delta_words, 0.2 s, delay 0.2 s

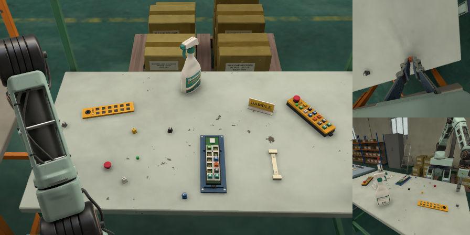R -456 1046 801, 0 100 1, -11 1 -99, 11. Base. Camera 1085, -2 73 68, 100 3 0

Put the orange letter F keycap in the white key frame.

R right 41 up 57 near 3 tipaway 0 close 3
